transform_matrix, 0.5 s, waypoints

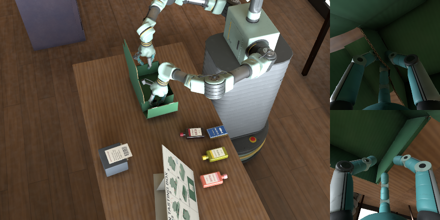R 569 -102 101, 0 0 -100, 4 -100 0, 38, tips 0 -27 146, 24 14 146, -23 13 146. L 603 142 54, 32 2 -95, 5 -100 0, 0, tips 0 7 146, 6 -5 145, -4 -5 145. Base. Camera 905 1322 1586, -18 -58 -80, -96 29 1
right matrix: 0.999 0.042 0.003 0.569 0.042 -0.999 0.000 -0.102 0.003 0.000 -1.000 0.101; gripper: 0.038; thumb: 0.000 -0.027 0.146; index: 0.024 0.014 0.146; middle: -0.023 0.013 0.146
left matrix: 0.946 0.048 0.321 0.603 0.045 -0.999 0.018 0.142 0.322 -0.003 -0.947 0.054; gripper: 0.000; thumb: 0.000 0.007 0.146; index: 0.006 -0.005 0.145; middle: -0.004 -0.005 0.145
base: 0.000 0.000 0.000

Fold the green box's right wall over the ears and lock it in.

right matrix: 0.999 0.040 -0.001 0.570 0.040 -0.999 -0.003 -0.102 -0.001 0.003 -1.000 0.081; gripper: 0.040; index: 0.023 0.014 0.146; middle: -0.024 0.014 0.147
left matrix: 0.949 0.046 0.311 0.602 0.043 -0.999 0.017 0.142 0.311 -0.003 -0.950 0.050; gripper: 0.040; thumb: 0.000 -0.022 0.124; index: -0.027 0.015 0.113; middle: 0.027 0.016 0.113
